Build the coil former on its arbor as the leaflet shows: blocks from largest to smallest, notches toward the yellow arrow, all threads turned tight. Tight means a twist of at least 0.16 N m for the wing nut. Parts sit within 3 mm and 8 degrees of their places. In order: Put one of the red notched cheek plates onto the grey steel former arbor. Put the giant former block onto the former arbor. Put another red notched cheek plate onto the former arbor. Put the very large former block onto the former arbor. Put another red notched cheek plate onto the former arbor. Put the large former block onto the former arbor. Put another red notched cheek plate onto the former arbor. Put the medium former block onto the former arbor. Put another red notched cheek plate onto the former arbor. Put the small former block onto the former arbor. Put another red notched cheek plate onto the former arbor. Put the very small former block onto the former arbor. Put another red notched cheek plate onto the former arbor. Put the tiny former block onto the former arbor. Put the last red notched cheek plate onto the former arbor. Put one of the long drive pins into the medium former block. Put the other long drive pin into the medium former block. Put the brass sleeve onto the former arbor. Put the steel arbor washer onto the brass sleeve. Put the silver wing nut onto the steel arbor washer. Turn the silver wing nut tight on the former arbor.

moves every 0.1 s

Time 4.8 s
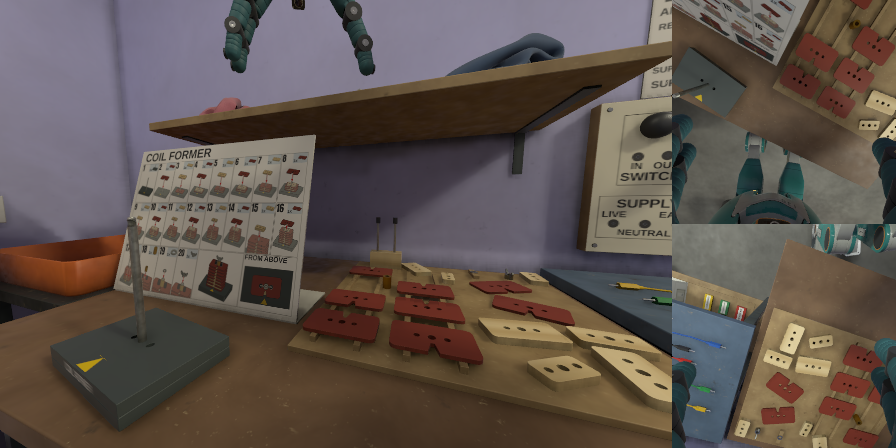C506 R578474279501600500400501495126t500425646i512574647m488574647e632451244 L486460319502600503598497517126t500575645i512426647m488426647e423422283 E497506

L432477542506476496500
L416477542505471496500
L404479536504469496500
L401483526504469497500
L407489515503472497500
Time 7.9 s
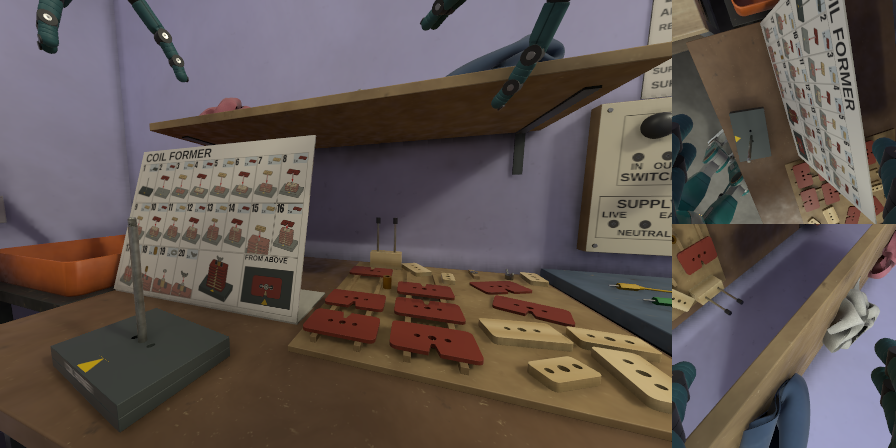C506 R544451330462540583442419512126t500425646i512574647m488574647e625434237 L418449338504599514559486579126t500575645i512426647m488426647e392428269 E497506

R477476498511491517500e498494488
R479480492509489515500e498494487
R480485487507488513500e498495487
R483488485504487511500e499496488
R485492483502487509500e499497489
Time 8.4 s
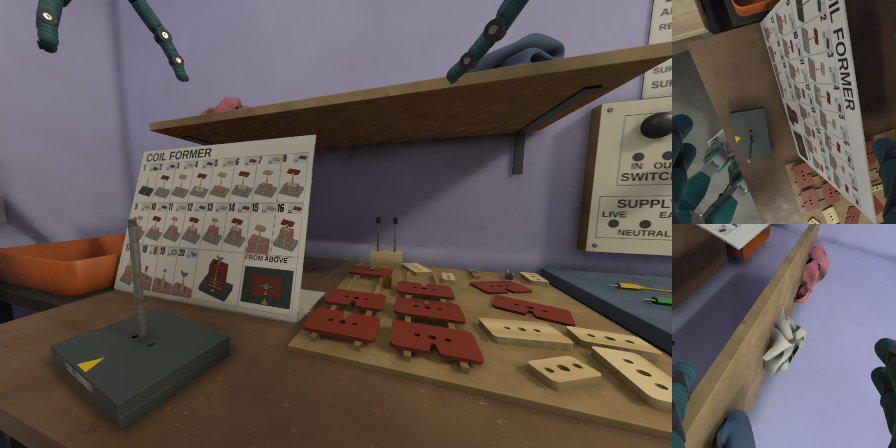C506 R533442325437517576464407491126t500425646i512574647m488574647e624430230 L418449338504599514560486579126t500575645i512426647m488426647e392428270 E497506

R488495483500488508500e499497489
R490498483499490506500e498498490
R492499485499491504500e499498492
R494501488499492503500e499499494
R496501491499495502500e499499495
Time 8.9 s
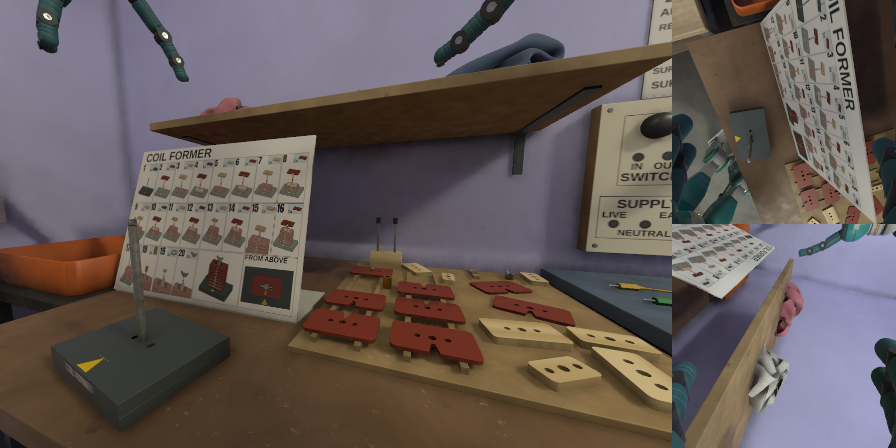C506 R528441317424512564474404487126t500425646i512574647m488574647e623429225 L418449338504599514560486579126t500575645i512426647m488426647e392428269 E497506

R498501494499497501500e499499497
hold
R500500500
hold
hold
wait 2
